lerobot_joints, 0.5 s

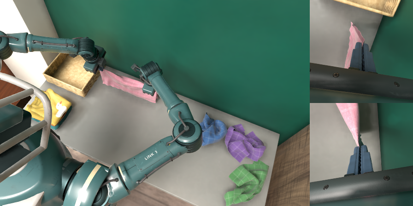R joints 102 39 -108 91 -93 70 -38, 562 -199 945, 27 -1 -96, 96 2 27, 2. L joints 102 20 -108 84 88 -71 -24, 560 68 948, 28 0 -96, 96 1 28, 2. Torso joints 372. Base. Camera -14 -397 1911, 46 15 -88, 39 -92 5
{"right_j1.pos": 102.5, "right_j2.pos": 39.2, "right_j3.pos": -108.2, "right_j4.pos": 91.0, "right_j5.pos": -93.4, "right_j6.pos": 70.0, "right_j7.pos": -38.3, "right_grip.pos": 2, "left_j1.pos": 102.3, "left_j2.pos": 20.1, "left_j3.pos": -107.5, "left_j4.pos": 84.5, "left_j5.pos": 87.9, "left_j6.pos": -70.6, "left_j7.pos": -24.4, "left_grip.pos": 2, "t1.pos": 371.7, "forward.pos": 0.0, "left.pos": 0.0, "turn_left.pos": 0.0}

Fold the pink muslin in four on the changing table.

{"right_j1.pos": 102.5, "right_j2.pos": 44.7, "right_j3.pos": -112.3, "right_j4.pos": 104.5, "right_j5.pos": -100.7, "right_j6.pos": 65.9, "right_j7.pos": -28.4, "right_grip.pos": 0, "left_j1.pos": 101.4, "left_j2.pos": 23.9, "left_j3.pos": -110.1, "left_j4.pos": 97.6, "left_j5.pos": 80.5, "left_j6.pos": -68.2, "left_j7.pos": -13.1, "left_grip.pos": 0, "t1.pos": 370.1, "forward.pos": 0.0, "left.pos": -0.1, "turn_left.pos": 0.0}
